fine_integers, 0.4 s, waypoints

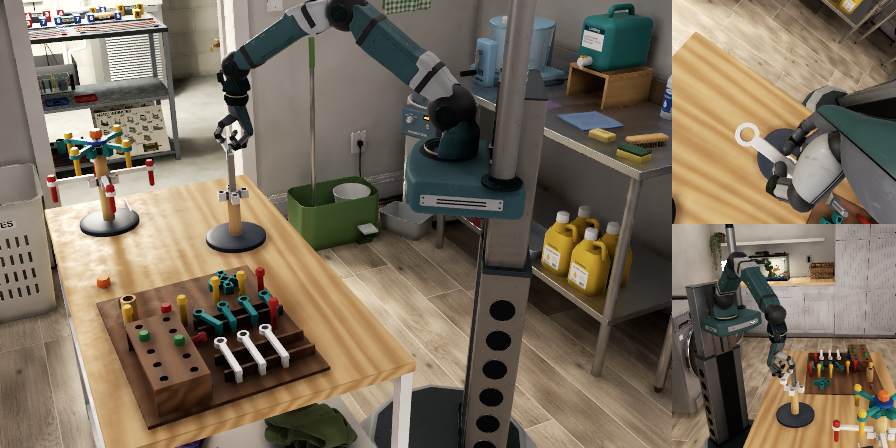R 678 -153 248, 59 24 -77, -69 -35 -64, 5, tips 18 33 106, 18 60 108, 6 45 64. Base. Camera 62 1657 978, 14 -88 -46, -99 -16 0
67771,-15270,24780,-21424,13384,-5302,469,1782,3254,10645,1808,5975,10794,639,4471,6401,0,0,0

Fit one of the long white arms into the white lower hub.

67717,-15288,18439,-21447,13366,-5346,0,1718,3548,10449,1920,5628,10651,640,4473,6392,1,0,2
